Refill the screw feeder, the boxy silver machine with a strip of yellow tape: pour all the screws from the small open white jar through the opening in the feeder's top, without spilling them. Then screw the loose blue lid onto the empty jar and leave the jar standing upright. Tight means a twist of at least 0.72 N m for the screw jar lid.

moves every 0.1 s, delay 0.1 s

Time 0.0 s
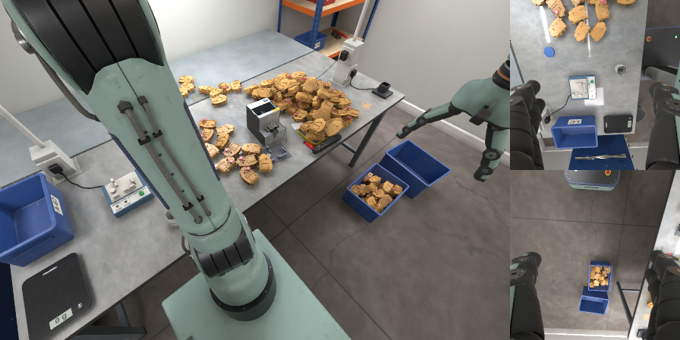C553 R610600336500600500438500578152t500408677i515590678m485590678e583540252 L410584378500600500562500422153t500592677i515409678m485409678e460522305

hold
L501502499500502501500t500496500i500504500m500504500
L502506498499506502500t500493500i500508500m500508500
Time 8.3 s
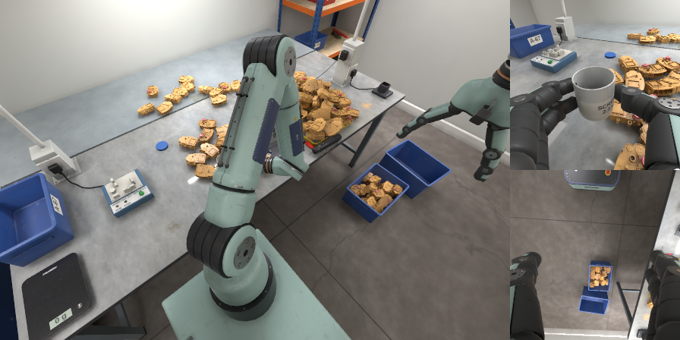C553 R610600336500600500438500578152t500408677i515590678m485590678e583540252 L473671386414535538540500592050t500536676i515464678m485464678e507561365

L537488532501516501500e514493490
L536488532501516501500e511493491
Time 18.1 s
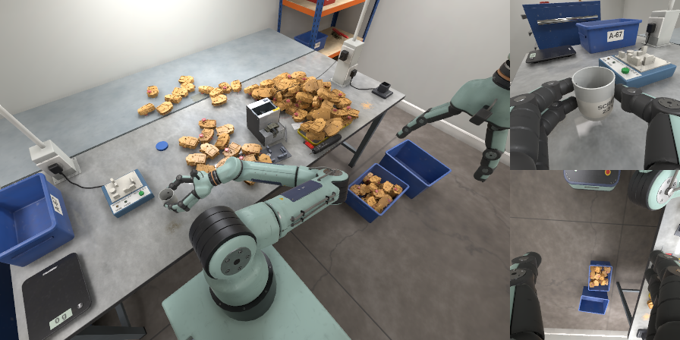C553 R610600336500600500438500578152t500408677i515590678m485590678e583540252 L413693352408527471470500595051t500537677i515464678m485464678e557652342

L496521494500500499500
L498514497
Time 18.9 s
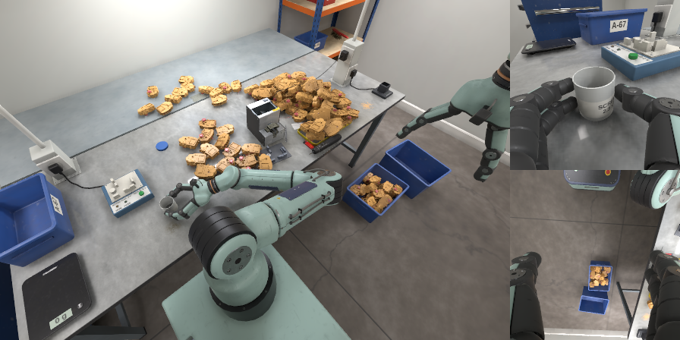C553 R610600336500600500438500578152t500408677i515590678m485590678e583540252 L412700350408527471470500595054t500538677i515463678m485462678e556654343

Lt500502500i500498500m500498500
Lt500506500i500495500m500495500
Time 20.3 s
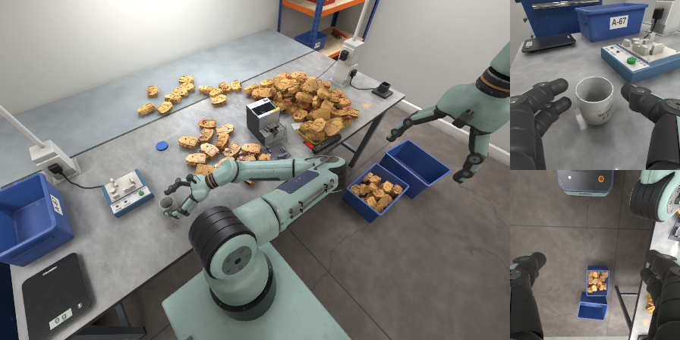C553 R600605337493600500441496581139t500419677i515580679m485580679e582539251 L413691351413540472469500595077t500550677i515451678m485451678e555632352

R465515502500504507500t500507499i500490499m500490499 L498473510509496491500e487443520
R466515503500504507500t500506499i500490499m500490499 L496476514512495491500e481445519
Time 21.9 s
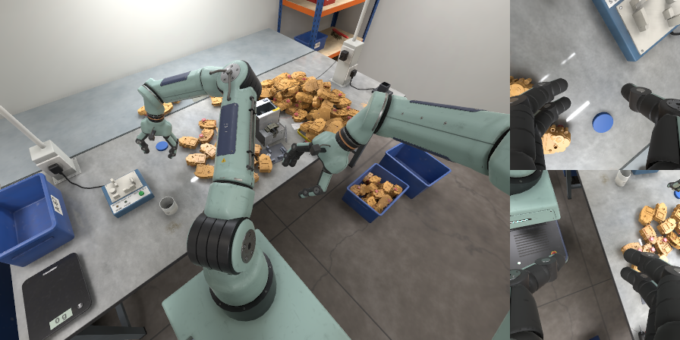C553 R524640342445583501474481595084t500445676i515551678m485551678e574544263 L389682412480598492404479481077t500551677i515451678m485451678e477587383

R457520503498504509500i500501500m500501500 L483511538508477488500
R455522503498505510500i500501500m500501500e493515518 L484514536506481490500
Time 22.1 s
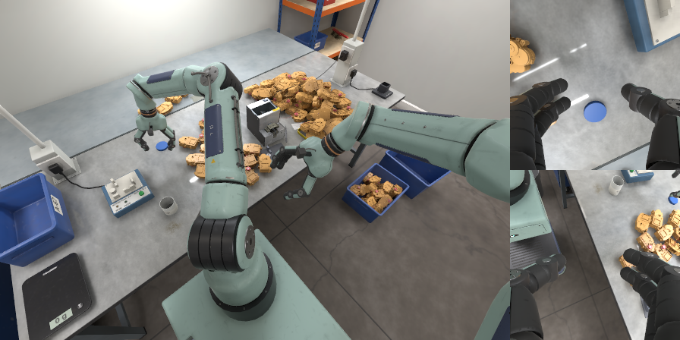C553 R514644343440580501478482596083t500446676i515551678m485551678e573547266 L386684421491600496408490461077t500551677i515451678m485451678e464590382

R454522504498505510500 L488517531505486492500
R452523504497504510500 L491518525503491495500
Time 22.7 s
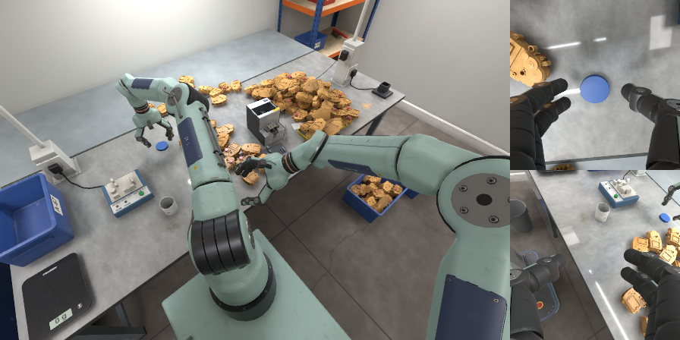C553 R483658345424565502491486599083t500447676i515552678m485552678e568562280 L380692435501600500417501445077t500551677i515451678m485451678e447603381

R451523504496504510500
R451523504496504510500
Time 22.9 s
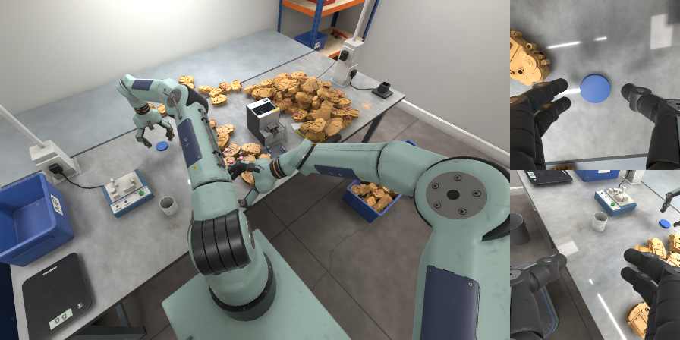C553 R472663346420560502494488599082t500447676i515552678m485552678e566570286 L380692435501600501417502444077t500551677i515451678m485451678e447603381

R451524504496504511500
R451523504496503511500
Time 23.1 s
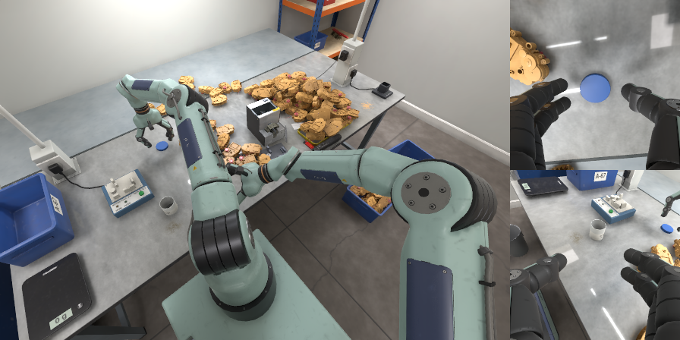C553 R462668347416554503498492600082t500447676i515552678m485552678e563579291 L380692435501600501417502444077t500551677i515451678m485451678e447603381

R452524504497503511500
R453525504497503511500
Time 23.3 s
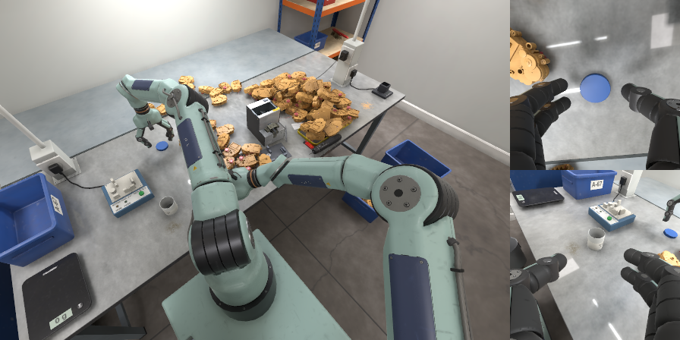C553 R451672347412548502500495600082t500447676i515552678m485552678e560589295 L380692435501600501417502445077t500551677i515451678m485451678e447602381

R458528504497503512500
R464531503498502512500e487560511
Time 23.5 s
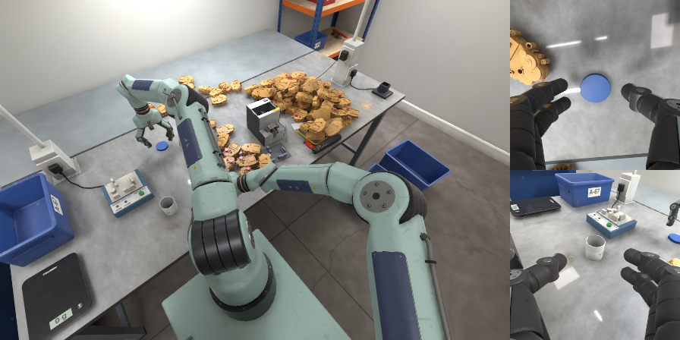C553 R441678348409541502502498600082t500447676i515552678m485552678e557601298 L380692435501600501417502445077t500551677i515451678m485451678e447602381

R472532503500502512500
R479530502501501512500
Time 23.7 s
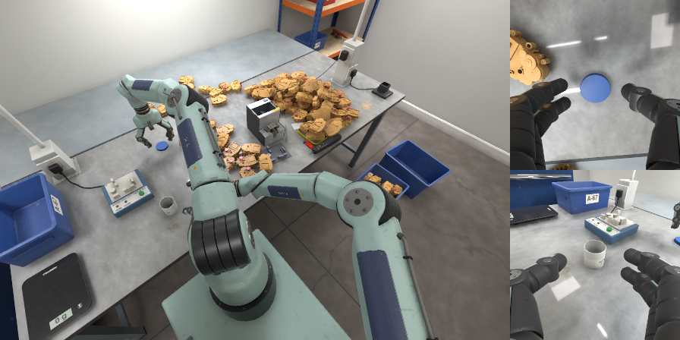C553 R433685349406533503503500600082t500447676i515552678m485552678e554613300 L380692435501600501417502445077t500551677i515451678m485451678e447602381

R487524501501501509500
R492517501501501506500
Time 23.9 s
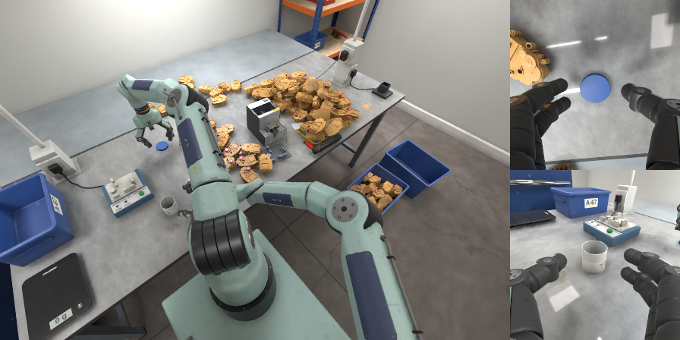C553 R429691349403525503503500600082t500447676i515552678m485552678e552624300 L380692435501600501417502445077t500551677i515451678m485451678e447603381

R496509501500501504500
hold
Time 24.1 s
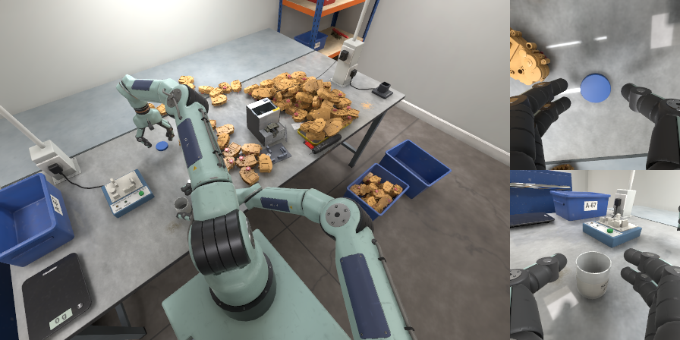C553 R428693349402522504504500600082t500447676i515552678m485552678e551628300 L380692435501600501417502445077t500551677i515451678m485451678e447603381

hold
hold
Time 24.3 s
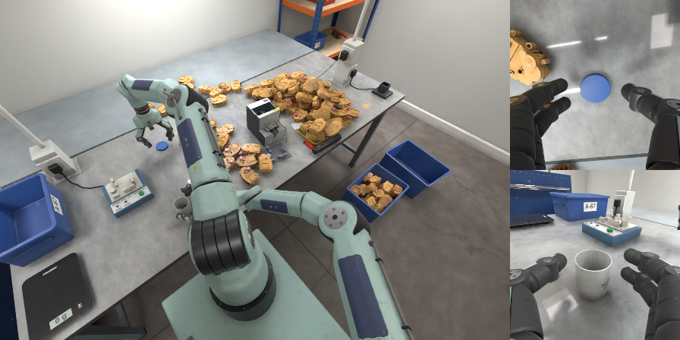C553 R428694349402521504504501600082t500447676i515552678m485552678e552629299 L380692435501600501417502445077t500551677i515451678m485451678e447603381

R500501499t500501500i500499500m500499500 L500502500t500499500i500501500m500501500
R499503499t500504500i500496500m500496500 L499505502t500496500i500504500m500504500
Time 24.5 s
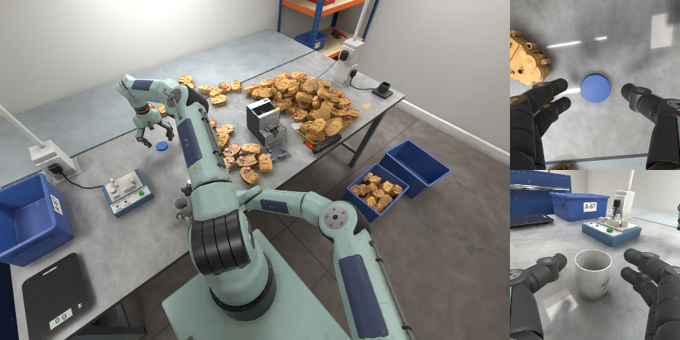C553 R428694349402521504504500600082t500447676i515552678m485552678e552629299 L380692435501600501417502445077t500551677i515451678m485451678e447603381

R499506499t500505500i500495500m500495500 L497510504t500498500i500502500m500502500
R498508499t500505500i500495500m500495500 L496514504t500495500i500504500m500504500
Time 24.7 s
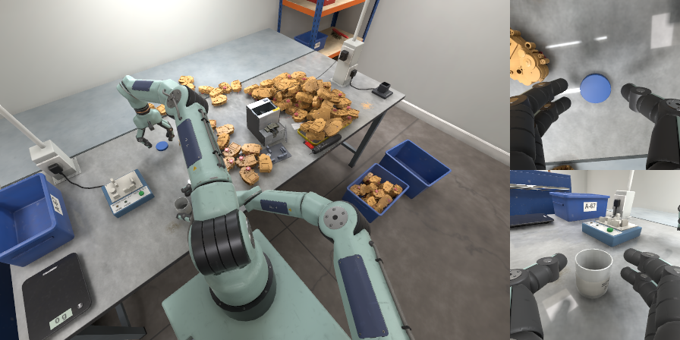C553 R427695349402521504504500600079t500449676i515550678m485550678e551630299 L379694436501600501417502444074t500549677i515452678m485453678e445605381

R498510499t500506500i500495500m500495500 L497517504t500498500i500502500m500502500
R499511499t500501500i500499500m500499500 L497516504t500498500
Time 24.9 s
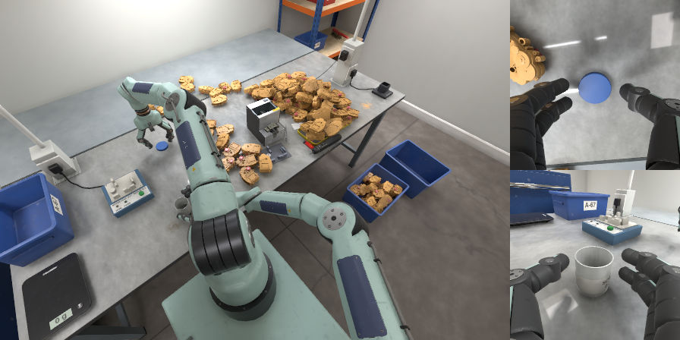C553 R427697349402521504504501600073t500452676i515547678m485547678e550632299 L379697437502600501417502445071t500547677i515454678m485454678e444608380

R500510499t500503500i500497500m500497500 L498513503t500495499i500504499m500504500
R500508499t500505500i500496500m500496500 L499510501t500498500i500503500m500503500
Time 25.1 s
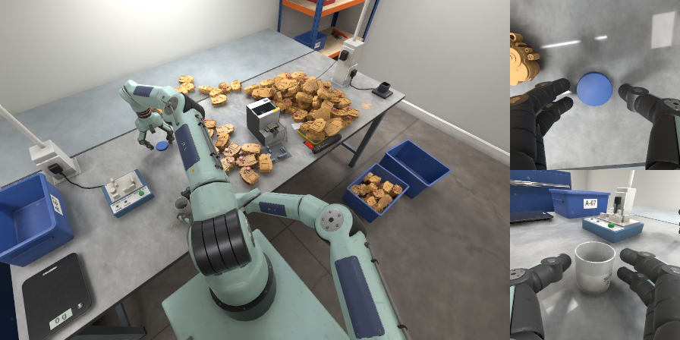C553 R427699349402521504504500600070t500453676i515546678m485546678e550633299 L378701437501600501417502444069t500546677i515455678m485455678e442611380

R500505499t500512498i500491499m500491499 L500506500t500497500
R500503500t500501500i500498500m500498500 L500504500t500501500
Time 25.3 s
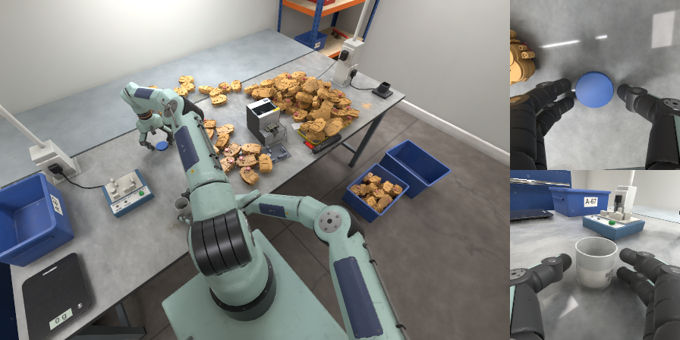C553 R427701348402521504504500600065t500456676i515543678m485543678e550634299 L378703438501600501417502445064t500543676i515457678m485457678e442612380

hold
hold
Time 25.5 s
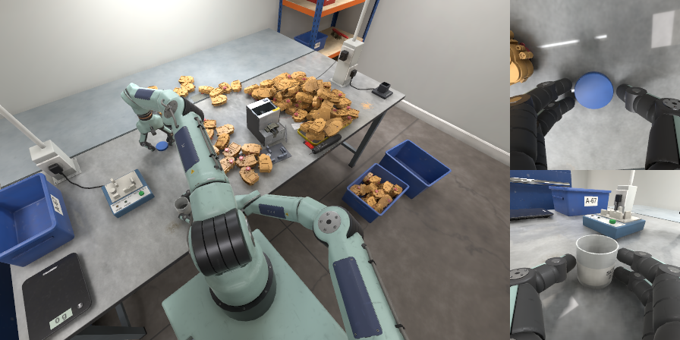C553 R427701349402521504504500600058t500460676i515540678m485540678e549635299 L378703438501600501417501445064t500543676i515457678m485457678e442612380

Rt500502500i500498500m500498500 L500503500t500499501i500502500m500502500
Rt500505500i500495500m500495500 Lt500496501i500505500m500505500
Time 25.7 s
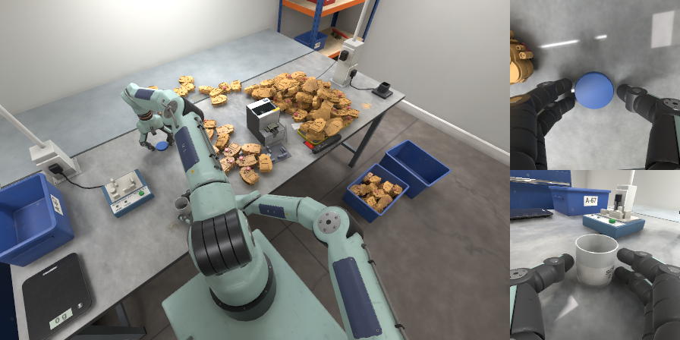C553 R427701349402521504504500600063t500457676i515542678m485542678e549635299 L378703438501600501417501445064t500544676i515457678m485457678e442612380

hold
Rt500505500i500495500m500495500 Lt500495500i500505500m500505500
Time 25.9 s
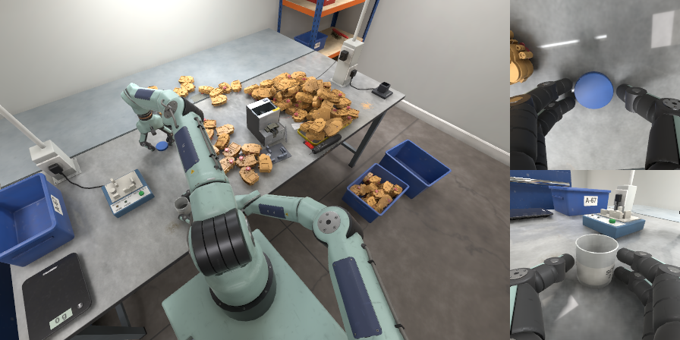C553 R427701349402521504504500600056t500460676i515539678m485539678e549635299 L377703438501600501417501444060t500542677i515460678m485460678e442612380

Rt500505500i500495500m500495500 Lt500495500i500505500m500505500
Rt500499500i500501500m500495500 Lt500495500i500505500m500505500
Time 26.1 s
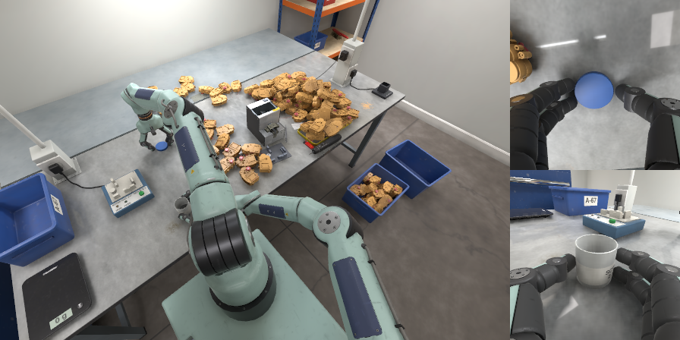C553 R427701349402521504504500600053t500462676i515537678m485537678e549635299 L377703438501600501417501444057t500541677i515462678m485462678e442612380

Rt500509498i500493499m500494499 Lt500495500i500505500m500505500
Rt500519495i500486497m500487497 Lt500499500i500501500m500501500
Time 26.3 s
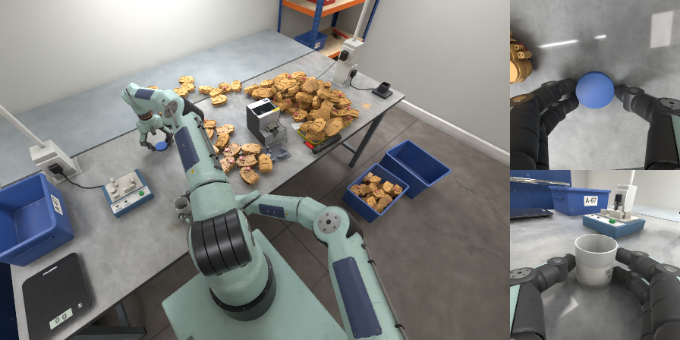C553 R427701349402521504504500600053t500461677i515537678m485536678e549635299 L377703438501600501417501444054t500540677i515464678m485464678e442612380

Rt500528491i500479494m500481494 L501504500t500496499i500502499m500502499
Lt500494499i500503499m500503499
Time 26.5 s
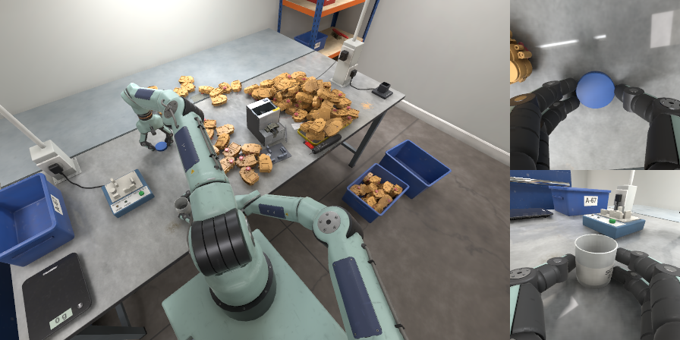C553 R427701349402521504504500600050t500463676i515536678m485535678e549635299 L377703438500600501417501444054t500541677i515465678m485465678e442612380

Rt500526492i500478494m500479494
hold
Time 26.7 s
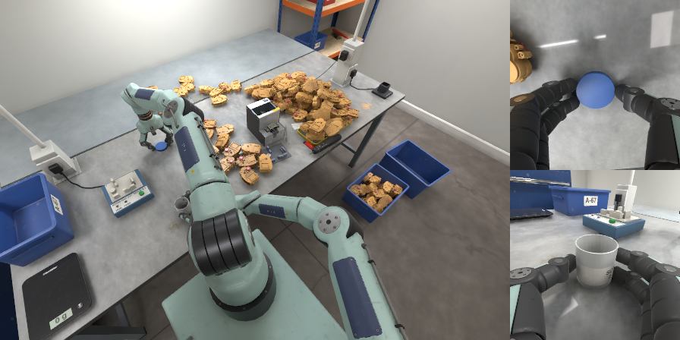C553 R427701349402521504504500600049t500464676i515536678m485535678e549635299 L377703438500600501417501444053t500540677i515465678m485465678e442612380

hold
L502501500
L502499500
L501496500
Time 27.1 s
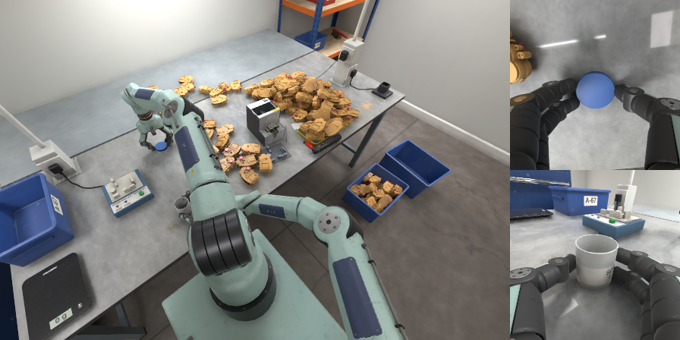C553 R427701349402521504504500600049t500464676i515536678m485535678e549635299 L378703438501600501417501445053t500540677i515465678m485465678e442612380

L501493498
L502488496500499500500
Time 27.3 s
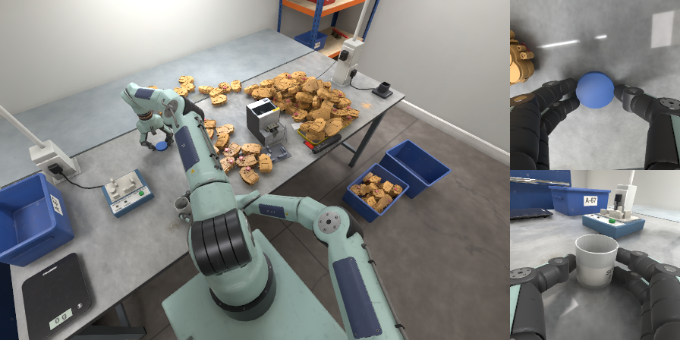C553 R427701349402521504504500600049t500464676i515536678m485535678e549635299 L378702438501600501417501444052t500539677i515465678m485465678e443611380

L504483494500497500500
L507479487500493500500
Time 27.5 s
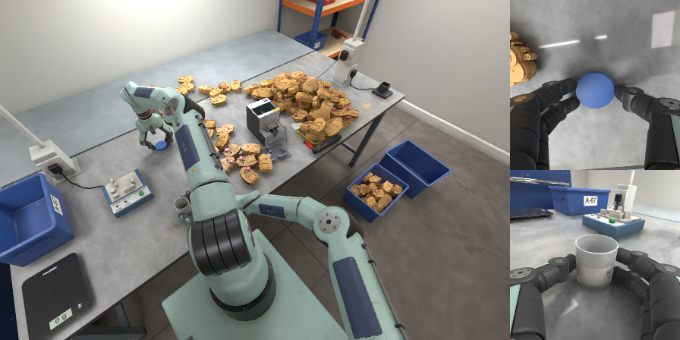C553 R427701349402521504504500600049t500464676i515536678m485535678e549635299 L379699437501600501417501444052t500539677i515465678m485465678e445607381

L510479479500488500500
L515480473500483500500
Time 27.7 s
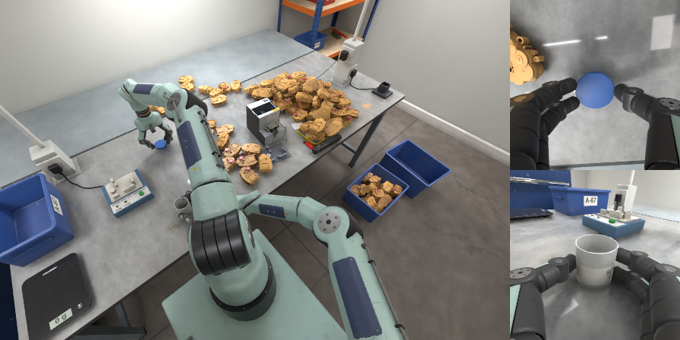C553 R427701349402521504504500600049t500464676i515536678m485535678e549635299 L380695433501600501421502438052t500539677i515465678m485465678e450600381

L517482469499479500500
L519483465499476499500
